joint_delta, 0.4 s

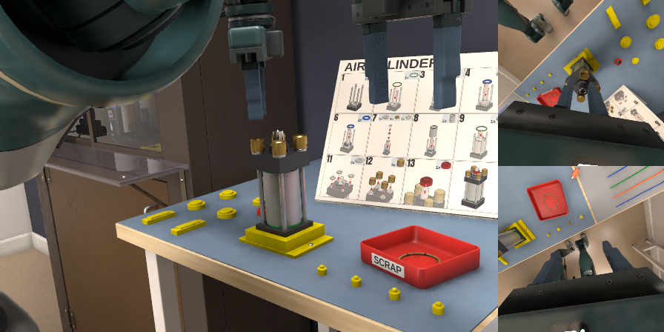R joints 126 62 -113 124 -72 89 -108, 361 -248 251, 1 0 -100, -23 -97 0, 78. L joints 112 22 -107 101 -71 78 22, 424 46 216, 1 0 -100, 79 61 1, 26. Torso joints 417. Base. Camera -113 -530 310, 65 73 -22, 73 -68 -8

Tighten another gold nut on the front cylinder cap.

R501500501499501501500500 L528495440510521449977500 T499
